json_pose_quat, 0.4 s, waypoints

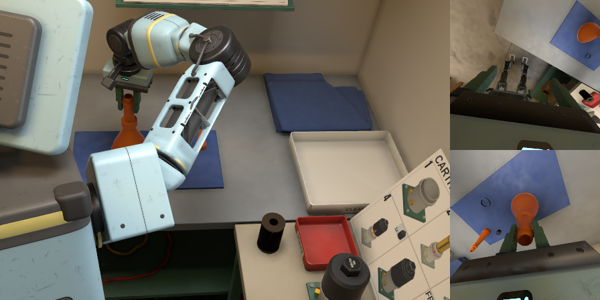R 524 -365 169, 0 1 -100, 53 85 1, 30. L 364 -39 381, 0 0 -100, 0 -100 0, 110. Base. Camera -547 -108 1129, 63 -32 -71, -37 -93 9
{"right": {"position": [0.524, -0.365, 0.169], "rotation": [0.001, 0.277, 0.961, 0.004], "gripper": 0.030}, "left": {"position": [0.364, -0.039, 0.381], "rotation": [0.001, 1.000, 0.000, 0.001], "gripper": 0.110}, "base": [0.000, 0.000, 0.000]}

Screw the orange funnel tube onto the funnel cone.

{"right": {"position": [0.524, -0.365, 0.163], "rotation": [-0.002, 0.408, 0.913, 0.005], "gripper": 0.019}}
